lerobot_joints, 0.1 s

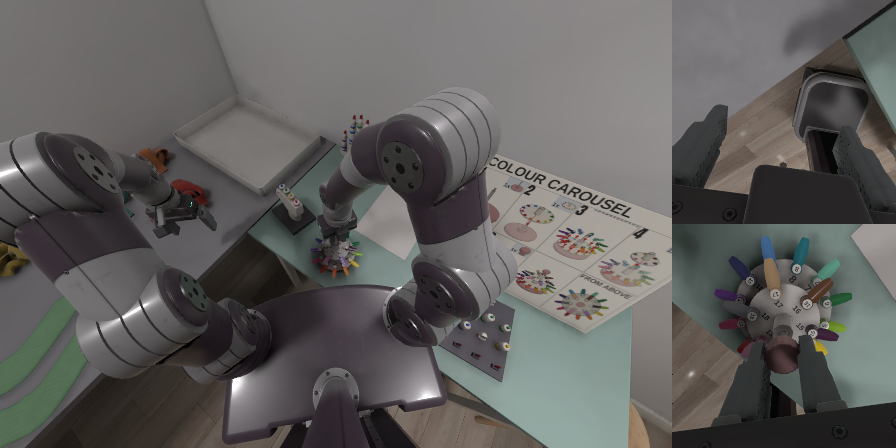R joints -29 7 21 125 0 27 -165, 305 -54 144, 0 0 -100, 24 -97 0, 27. L joints 27 6 32 98 0 44 -27, 379 352 183, 1 0 -100, 0 -100 0, 94. Torso joints 784. Base. Camera 8 -8 748, 50 -7 -86, -14 -99 0
{"right_j1.pos": -28.9, "right_j2.pos": 6.7, "right_j3.pos": 21.3, "right_j4.pos": 125.0, "right_j5.pos": -0.2, "right_j6.pos": 26.8, "right_j7.pos": -164.8, "right_grip.pos": 28, "left_j1.pos": 27.1, "left_j2.pos": 5.5, "left_j3.pos": 32.0, "left_j4.pos": 97.6, "left_j5.pos": 0.1, "left_j6.pos": 44.3, "left_j7.pos": -27.2, "left_grip.pos": 100, "t1.pos": 784.2, "forward.pos": 0.0, "left.pos": 0.0, "turn_left.pos": 0.0}

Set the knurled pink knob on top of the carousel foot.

{"right_j1.pos": -28.9, "right_j2.pos": 7.3, "right_j3.pos": 21.9, "right_j4.pos": 125.0, "right_j5.pos": -0.2, "right_j6.pos": 25.6, "right_j7.pos": -164.7, "right_grip.pos": 24, "left_j1.pos": 27.1, "left_j2.pos": 5.5, "left_j3.pos": 32.0, "left_j4.pos": 97.6, "left_j5.pos": 0.1, "left_j6.pos": 44.3, "left_j7.pos": -27.2, "left_grip.pos": 100, "t1.pos": 784.2, "forward.pos": 0.0, "left.pos": 0.0, "turn_left.pos": 0.0}
